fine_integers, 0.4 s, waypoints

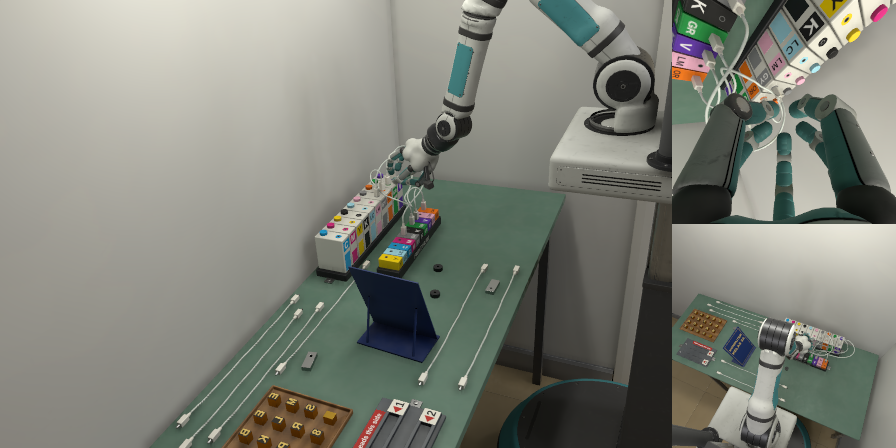R 608 -5 1034, 70 -18 -70, 68 -16 72, 28, tips 0 -22 147, 21 -7 146, 13 18 147, -13 18 146, -21 -7 146. Base. Camera -80 1467 1775, 46 -75 -48, -87 -48 -10
60755,-464,103383,19157,15006,6324,2782,0,-2200,14664,2117,-660,14624,1291,1790,14651,-1256,1764,14614,-2058,-704,14636,0,0,0

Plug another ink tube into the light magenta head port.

52509,4283,104281,18457,20614,4653,2779,0,-2200,14680,2084,-645,14653,1273,1778,14676,-1241,1759,14653,-2079,-707,14673,-6,-3,-1
